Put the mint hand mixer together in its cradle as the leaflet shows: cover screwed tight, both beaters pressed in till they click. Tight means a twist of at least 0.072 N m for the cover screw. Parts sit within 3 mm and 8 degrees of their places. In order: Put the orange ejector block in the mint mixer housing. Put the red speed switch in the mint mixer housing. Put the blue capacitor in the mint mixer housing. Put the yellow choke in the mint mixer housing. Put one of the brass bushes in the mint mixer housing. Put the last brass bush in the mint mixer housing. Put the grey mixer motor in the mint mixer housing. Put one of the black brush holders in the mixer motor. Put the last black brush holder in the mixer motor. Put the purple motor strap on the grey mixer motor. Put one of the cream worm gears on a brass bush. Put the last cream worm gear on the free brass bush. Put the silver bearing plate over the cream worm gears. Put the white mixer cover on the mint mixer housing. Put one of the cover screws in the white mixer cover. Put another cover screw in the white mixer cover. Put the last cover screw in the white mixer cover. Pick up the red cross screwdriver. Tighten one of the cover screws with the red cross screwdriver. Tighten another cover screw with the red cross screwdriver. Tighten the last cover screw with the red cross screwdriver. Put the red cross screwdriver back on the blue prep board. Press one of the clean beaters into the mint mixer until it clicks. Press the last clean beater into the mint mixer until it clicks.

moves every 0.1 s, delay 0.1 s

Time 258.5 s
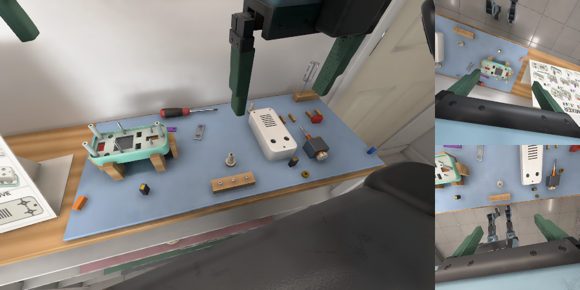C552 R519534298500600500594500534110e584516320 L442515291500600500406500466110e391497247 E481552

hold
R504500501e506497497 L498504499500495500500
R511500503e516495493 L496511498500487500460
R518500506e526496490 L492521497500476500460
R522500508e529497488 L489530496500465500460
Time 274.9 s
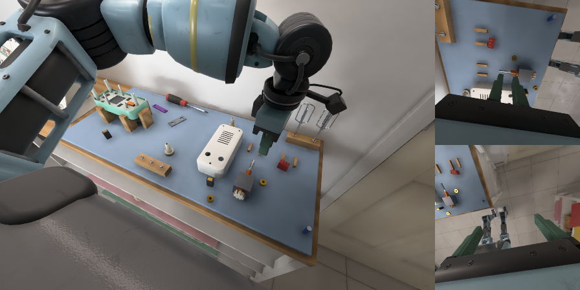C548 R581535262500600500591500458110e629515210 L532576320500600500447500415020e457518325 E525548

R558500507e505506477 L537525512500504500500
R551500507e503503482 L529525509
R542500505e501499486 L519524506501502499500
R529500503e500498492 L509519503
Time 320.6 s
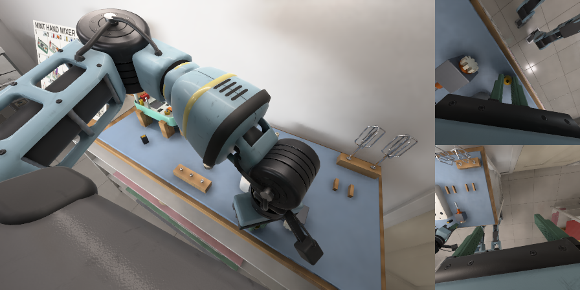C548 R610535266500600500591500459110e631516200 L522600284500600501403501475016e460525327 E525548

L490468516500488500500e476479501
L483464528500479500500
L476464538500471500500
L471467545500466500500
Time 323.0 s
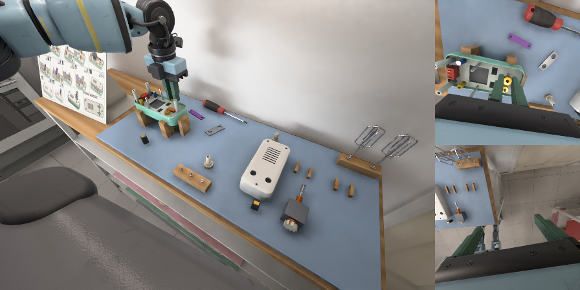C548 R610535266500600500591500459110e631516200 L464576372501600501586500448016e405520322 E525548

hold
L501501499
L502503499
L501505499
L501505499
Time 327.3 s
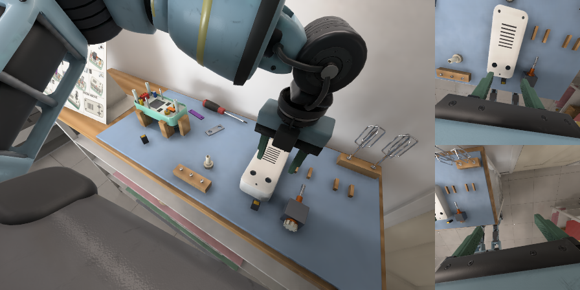C548 R610535266500600500591500459110e631516200 L536576303499600501585501447058e465506318 E525548

L527525474e534511490
L517525484e523512494
L508522492e513510498
L502517497
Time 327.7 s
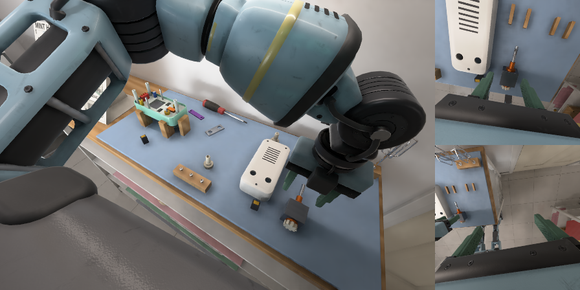C548 R610535266500600500591500459110e631516200 L546587293499600500585501448058e476510315 E525548

L500509500
L500504500499501500500
hold
L500499501500500500500
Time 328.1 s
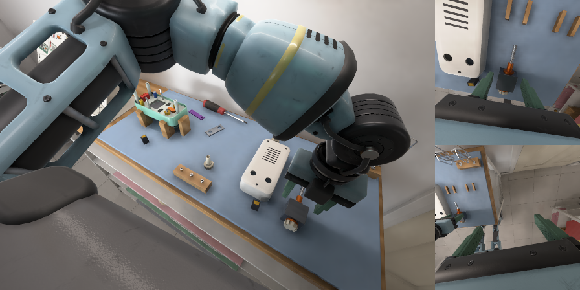C548 R610535266500600500591500459110e631516200 L547591293500600500585500447058e477512315 E525548

hold
hold
L500506499
L500511498
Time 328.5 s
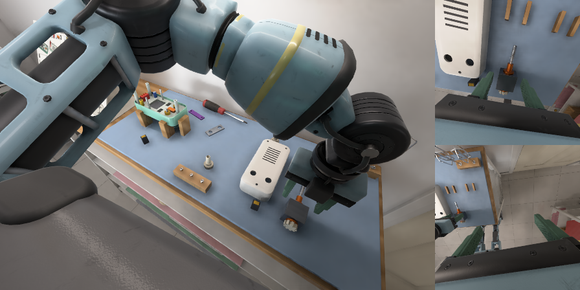C548 R610535266500600500591500459110e631516200 L547591293500600500585500447058e477512315 E525548

L499514498
L499513499
L500512500
L500511500
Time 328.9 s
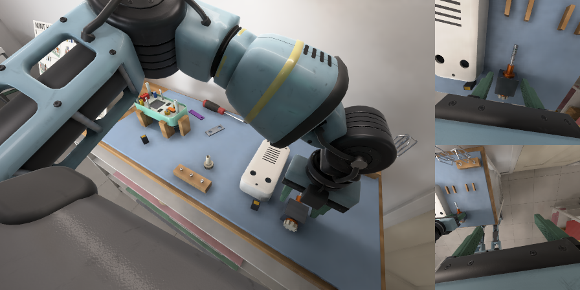C548 R610535266500600500591500459110e631516200 L546596292500600500585500447058e478515316 E525548

hold
L500502500
hold
L500500500500500499477
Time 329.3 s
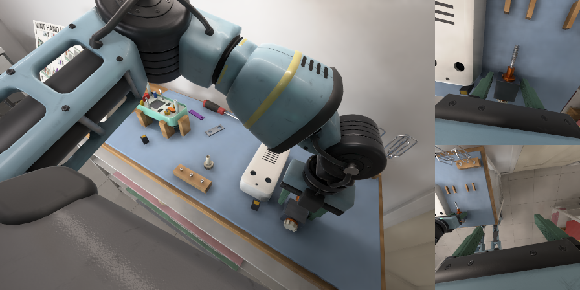C548 R610535266500600500591500459110e631516200 L546599292500600500585500447058e478516316 E525548

hold
hold
hold
hold
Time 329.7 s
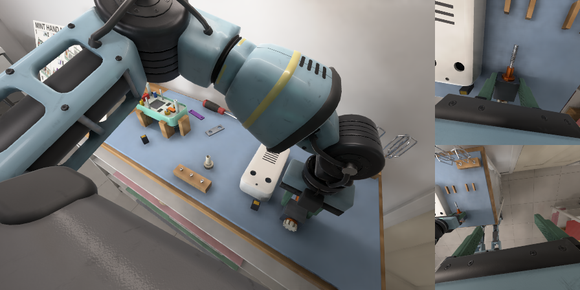C548 R610535266500600500591500459110e631516200 L546599292501600500585500447044e478516316 E525548

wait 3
L500494500
L499486501
L496475504500502500500
L491466508500504501500
L483462515500508500500
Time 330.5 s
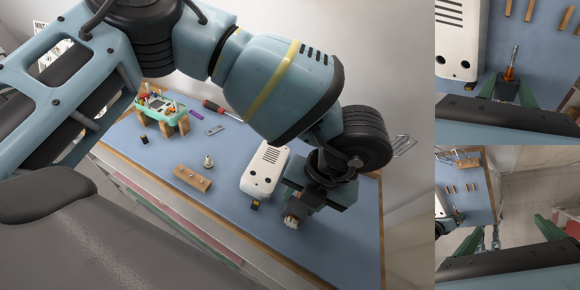C548 R610535266500600500591500459110e631516200 L545591294501600500584500445044e474511316 E525548

L475463522500512500500
L466466529500515500500
L460468534500518500500e451491511
L457472538500520500500e448495510
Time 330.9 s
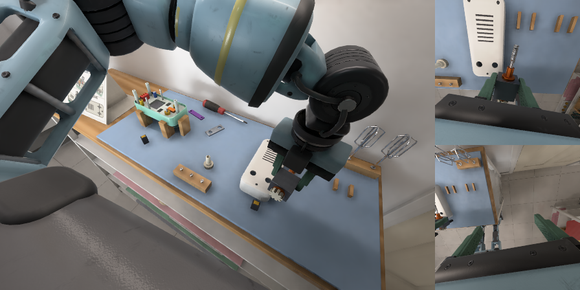C548 R610535266500600500591501459110e631516200 L533576304501600501572500430044e455506321 E525548

L456475539500521501500e449500508
L455479539500522501500e448503506
L453482540500522500500e450507504
L453484541500522500500e452510502
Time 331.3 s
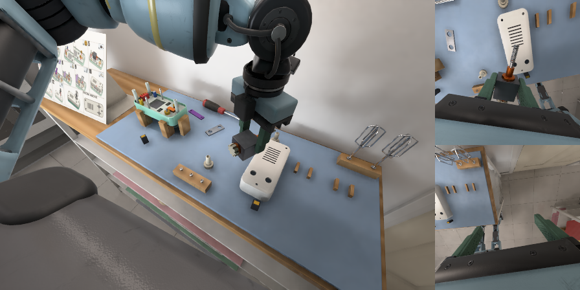C548 R610535266500600500591501459110e631516200 L513566321501600501546500411044e433507324 E525548

L452487541500522501500e457510499
L452489541500522501500
L452490542500522500500
L453492542500522500500
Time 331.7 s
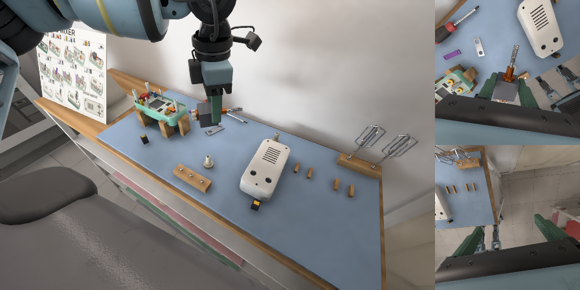C548 R610535266500600500591500459110e631516200 L492560338501600500514500401044e414513323 E525548

L452494542500523501500e471511494
L452496543501523501500e475508493
L452498542501522501500
L453502541500521501500
